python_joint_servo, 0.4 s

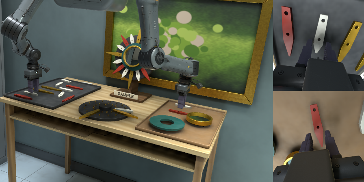R joints -7 8 25 86 -56 -78 -59, 343 -389 856, 0 0 -100, 100 0 0, 31. L joints -41 4 36 102 -53 -57 112, 96 432 838, 0 0 -100, 100 2 0, 31. Torso joints 638. Base. Camera -1137 -743 1358, 88 38 -28, 41 -91 9
right.servo_j([-0.120, 0.139, 0.430, 1.501, -0.971, -1.354, -1.027])
right.gripper.move(0.031)
left.servo_j([-0.715, 0.075, 0.636, 1.772, -0.924, -0.992, 1.950])
left.gripper.move(0.031)
torso.move(0.638)
base.move(0.000, 0.000, 0.000)

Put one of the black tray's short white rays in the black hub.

left.servo_j([-0.716, 0.088, 0.588, 1.720, -0.813, -0.957, 1.880])
left.gripper.move(0.016)
